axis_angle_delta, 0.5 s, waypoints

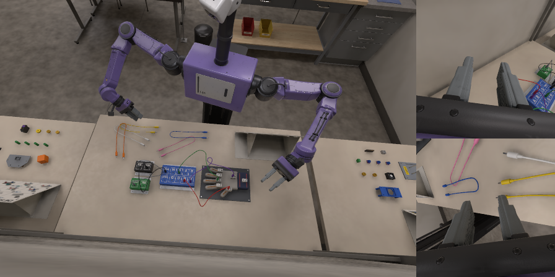R 283 -410 955, 4 68 -74, 16 -73 -66, 36. L 514 351 1173, 81 -54 -24, -55 -83 0, 36. Base. Camera 808 138 1960, -46 -9 -88, -30 95 6

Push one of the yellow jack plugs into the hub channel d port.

right position: 0.0 3.6 -3.6; rotation: 0.10 -0.57 0.82 43.8
left position: 0.0 0.0 -0.1
base: 0.0 0.0 0.0
